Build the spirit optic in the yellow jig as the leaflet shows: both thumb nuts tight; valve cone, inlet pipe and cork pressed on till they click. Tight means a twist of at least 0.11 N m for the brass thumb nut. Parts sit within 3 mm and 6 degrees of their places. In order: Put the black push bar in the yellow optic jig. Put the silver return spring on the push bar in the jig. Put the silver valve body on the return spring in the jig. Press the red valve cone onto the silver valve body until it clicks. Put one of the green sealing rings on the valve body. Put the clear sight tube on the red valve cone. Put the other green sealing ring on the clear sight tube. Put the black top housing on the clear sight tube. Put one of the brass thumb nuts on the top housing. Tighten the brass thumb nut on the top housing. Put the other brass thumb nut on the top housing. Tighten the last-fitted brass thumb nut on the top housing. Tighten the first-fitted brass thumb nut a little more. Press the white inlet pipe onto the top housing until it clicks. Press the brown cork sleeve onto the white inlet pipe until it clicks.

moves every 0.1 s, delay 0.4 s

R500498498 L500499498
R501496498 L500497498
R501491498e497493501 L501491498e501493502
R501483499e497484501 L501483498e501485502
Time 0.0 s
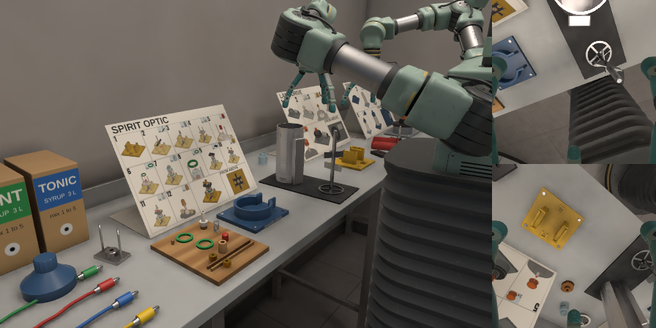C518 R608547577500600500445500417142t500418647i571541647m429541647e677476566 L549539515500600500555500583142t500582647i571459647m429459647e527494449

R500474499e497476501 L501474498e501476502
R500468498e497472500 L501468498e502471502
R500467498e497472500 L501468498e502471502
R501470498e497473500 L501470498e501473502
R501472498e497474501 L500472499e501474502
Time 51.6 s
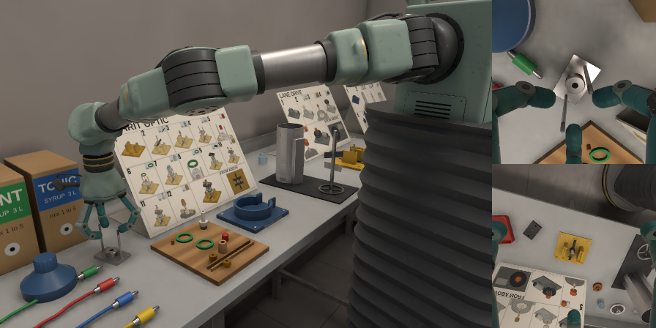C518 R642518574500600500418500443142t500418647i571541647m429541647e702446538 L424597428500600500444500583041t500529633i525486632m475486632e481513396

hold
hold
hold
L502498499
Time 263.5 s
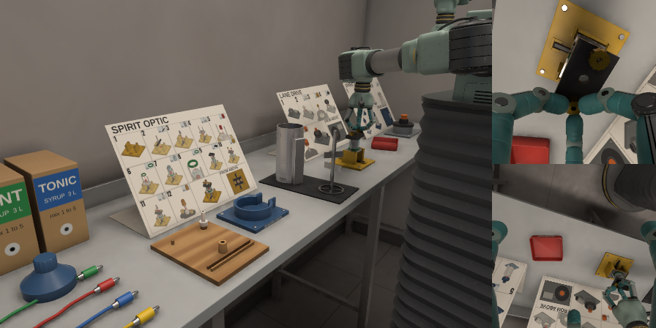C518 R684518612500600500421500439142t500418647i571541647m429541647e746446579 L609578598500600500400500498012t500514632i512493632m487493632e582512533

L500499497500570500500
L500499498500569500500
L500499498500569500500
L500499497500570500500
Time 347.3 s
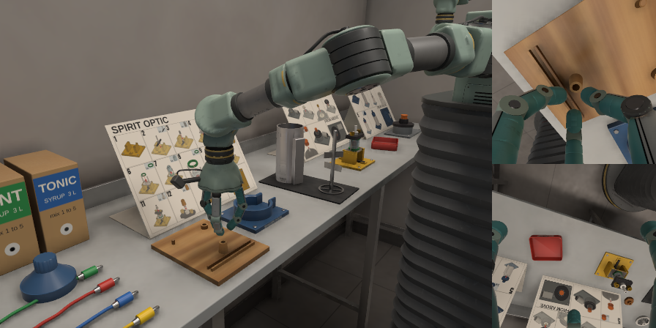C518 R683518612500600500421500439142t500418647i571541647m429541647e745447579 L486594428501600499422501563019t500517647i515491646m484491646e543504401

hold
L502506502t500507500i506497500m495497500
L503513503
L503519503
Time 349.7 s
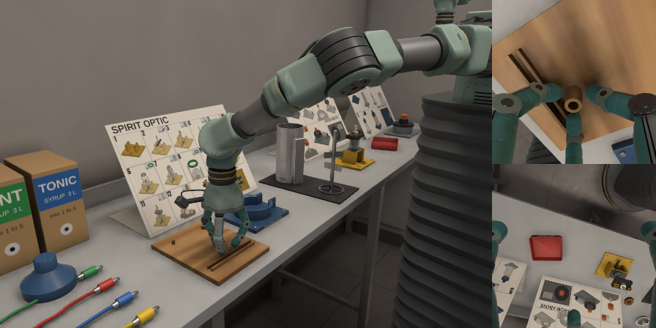C518 R684518612500600500421500439142t500418647i571541647m429541647e745447579 L487603430500600500422500562026t500521647i519489646m482489647e540505405

Li498501500m504502500
Lt500499499m501501499
Lt500491496i489506494m511506494
Lt500484491i480512487m520511487
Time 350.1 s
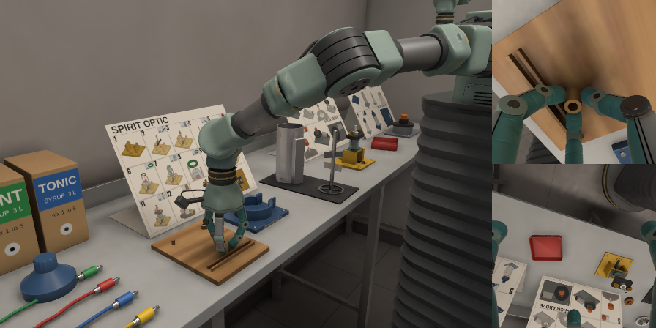C518 R684518612500600500421500439142t500418647i571541647m429541647e745447579 L487603430500600500422500562017t500515647i515491647m485492647e540505405

Lt500482490i477513485m522513485
hold
L502495500t500483490m522513485
L502489500i478514485
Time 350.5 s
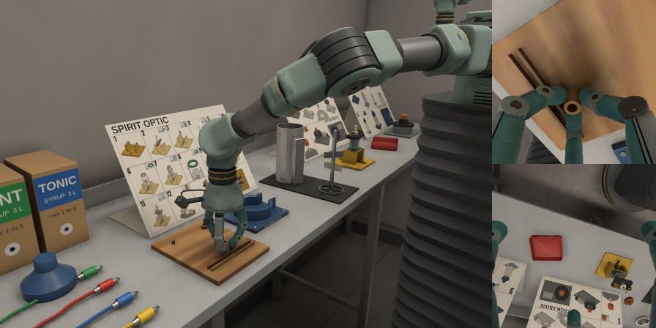C518 R684518612500600500421500439142t500418647i571541647m429541647e745447579 L487603430500600500422500562013t500513646i514492646m487492646e540505405

L501481500t500482490m523513484
L501474499m524513484
L501475499t500482489i477514484m524513483
L502483499t500481489i477515483
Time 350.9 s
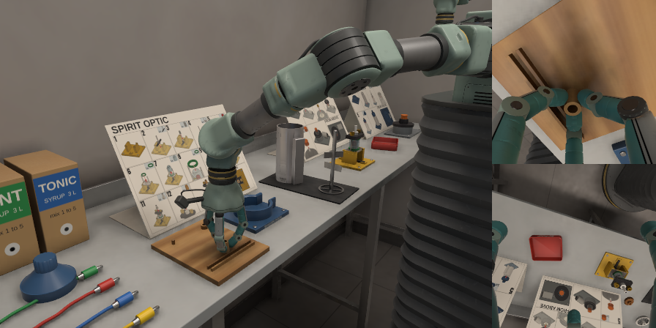C518 R683518612500600500421500439142t500418647i571541647m429541647e745447579 L487602430500600500422500562012t500513646i513492646m487493646e541504404

Li476515483m524514483
hold
hold
L502488502
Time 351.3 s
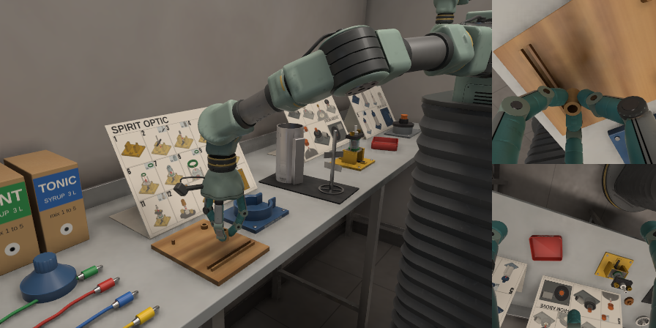C518 R684518611500600500421500439142t500418647i571541647m429541647e745447579 L487594429500600500422500562012t500513646i513492646m488493646e543504400

L503476503
L508462509
L514454516
L522451528
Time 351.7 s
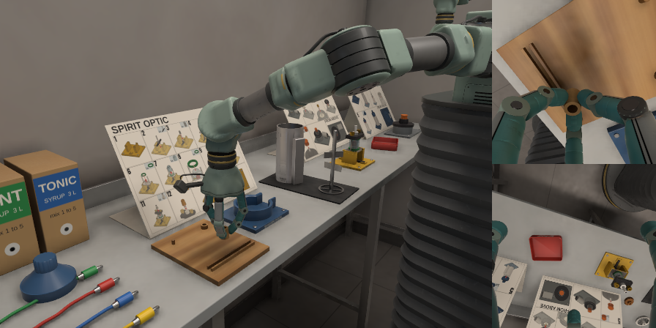C518 R683518612500600500421500439142t500418647i571541647m429541647e745447579 L487593430500600500422501562012t500513646i513492646m487493646e543504400

L528453537
L534458547500501500500
L538464553
L541469557
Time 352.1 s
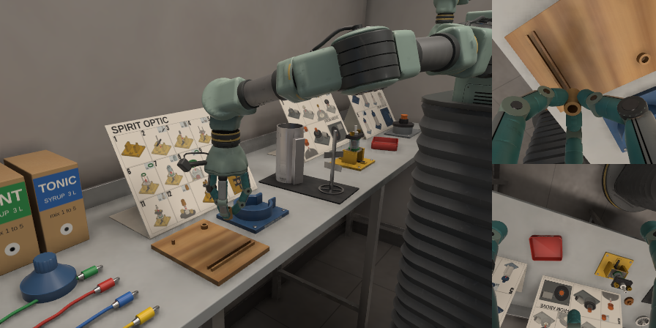C518 R684518611500600500421500439142t500418647i571541647m429541647e745447579 L492577437500600500422500562012t500513646i513492646m487493646e547503395

L543472558
L544475559
L545478560
L545480561
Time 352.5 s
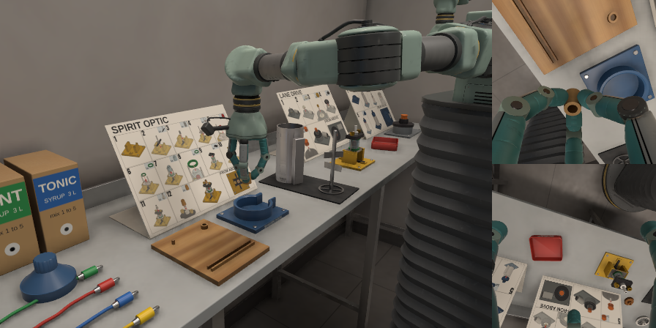C518 R684518612500600500421500439142t500418647i571541647m429541647e745447579 L503566453499600500422500563012t500513646i513492646m487493646e546502396

L545482561
L545483561501501500500e478484550
L545485561i477515483m525513483
L545485561
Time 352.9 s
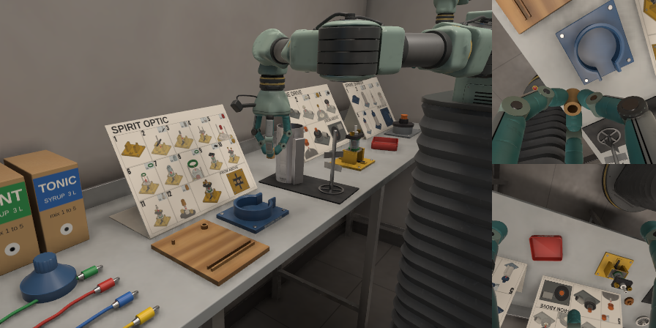C518 R684518612500600500421500439142t500418647i571541647m429541647e745447579 L519558474499600500422500563012t500513646i513492646m487493646e539499406

L545486561
L546488561
L546488561
L545489561500501499500
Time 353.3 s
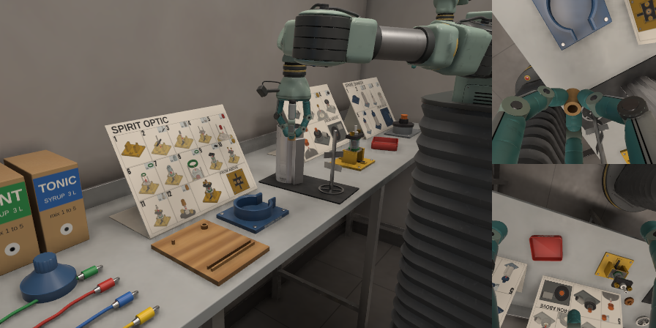C518 R684518612500600500421500439142t500418647i571541647m429541647e745447579 L536553498499600500423499564012t500513646i513492646m488493646e532493425

L545490561
L545490561
L545491562
L545492561
